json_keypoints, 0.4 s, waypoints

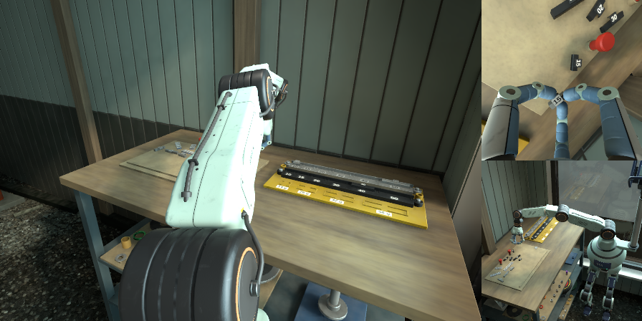R 229 -687 45, 33 -6 -94, 23 -96 14, 15, tips 0 -18 132, 10 6 132, -14 9 133. Base. Camera -182 171 414, 43 -81 -40, -88 -47 0
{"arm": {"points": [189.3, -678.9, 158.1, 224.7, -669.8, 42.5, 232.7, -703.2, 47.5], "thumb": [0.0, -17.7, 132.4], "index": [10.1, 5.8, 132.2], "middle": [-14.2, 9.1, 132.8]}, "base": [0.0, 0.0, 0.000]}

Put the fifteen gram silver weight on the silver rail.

{"arm": {"points": [162.7, -679.7, 172.8, 190.6, -676.0, 55.7, 185.7, -695.6, 55.7], "thumb": [0.0, -16.6, 131.7], "index": [9.3, 5.3, 131.4], "middle": [-10.7, 7.0, 131.1]}}
